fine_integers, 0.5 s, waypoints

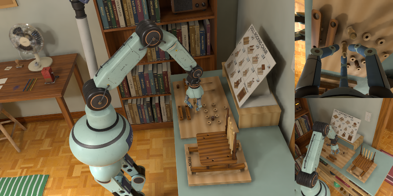R 466 190 66, 0 1 -100, 99 -13 0, 29, tips 0 -22 147, 19 11 146, -19 11 146. Base. Camera 379 -1042 1165, -11 77 -63, 99 2 -15
46559,18994,6641,-23588,-20635,-35,2859,0,-2232,14696,1915,1093,14607,-1947,1130,14613,0,0,0

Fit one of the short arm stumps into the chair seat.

46593,18968,6420,-23658,-20698,-56,2920,0,-2231,14701,1949,1154,14647,-1951,1143,14608,-7,0,0
